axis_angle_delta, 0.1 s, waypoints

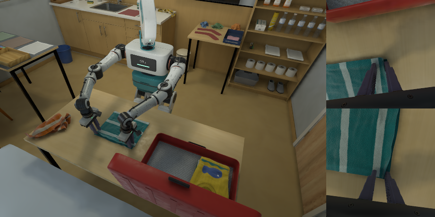R 608 -123 28, -10 4 -99, 99 -2 -10, 24. L 611 140 28, -10 -3 -99, 99 -1 -10, 23. Base. Camera 1154 561 968, -68 -27 -69, -39 92 3

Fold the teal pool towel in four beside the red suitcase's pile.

right position: 0.4 0.1 0.1; rotation: -0.08 1.00 0.02 0.3
left position: 0.4 0.0 0.1; rotation: -0.52 0.85 -0.04 0.5
